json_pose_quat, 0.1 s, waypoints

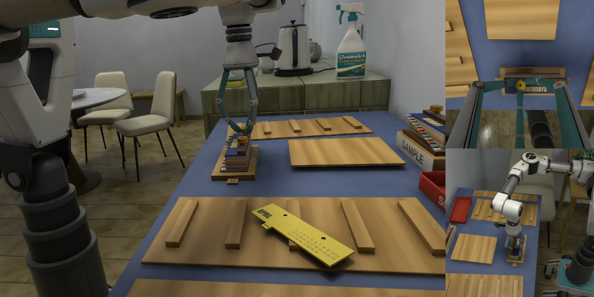R 447 196 877, 0 0 -100, -40 -92 0, 18, tips 0 -14 198, 15 8 199, -12 8 198. Camera 606 -539 1084, -27 91 -32, 96 26 -8
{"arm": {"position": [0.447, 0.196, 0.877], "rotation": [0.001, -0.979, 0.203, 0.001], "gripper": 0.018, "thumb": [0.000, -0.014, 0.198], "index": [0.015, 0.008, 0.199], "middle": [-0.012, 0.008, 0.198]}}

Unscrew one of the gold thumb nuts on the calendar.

{"arm": {"position": [0.448, 0.195, 0.877], "rotation": [0.001, -0.974, -0.225, 0.001], "gripper": 0.003, "thumb": [0.001, -0.006, 0.196], "index": [0.001, -0.001, 0.193], "middle": [-0.001, 0.006, 0.195]}}
